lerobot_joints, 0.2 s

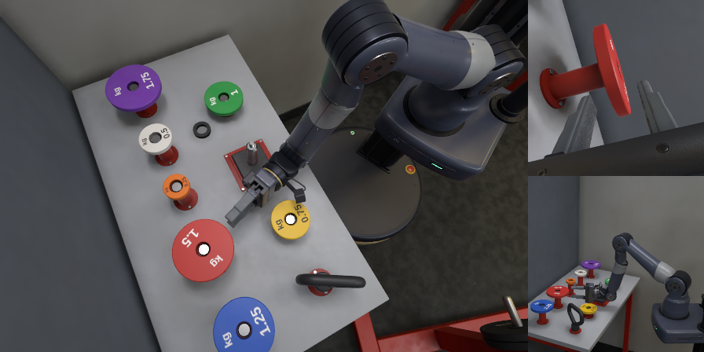R joints 34 70 95 -30 -77 97, 607 -236 900, 100 -9 1, -1 1 100, 46. Torso joints 524. Base. Camera 693 -107 1558, -30 -19 -93, -60 80 3
{"j1.pos": 33.8, "j2.pos": 70.0, "j3.pos": 95.0, "j4.pos": -29.7, "j5.pos": -77.4, "j6.pos": 97.1, "grip.pos": 42, "t1.pos": 524.0, "forward.pos": 0.0, "left.pos": 0.0, "turn_left.pos": 0.0}

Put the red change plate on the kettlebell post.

{"j1.pos": 33.1, "j2.pos": 70.5, "j3.pos": 93.5, "j4.pos": -29.1, "j5.pos": -76.3, "j6.pos": 97.4, "grip.pos": 42, "t1.pos": 523.9, "forward.pos": 0.3, "left.pos": 0.0, "turn_left.pos": 0.0}
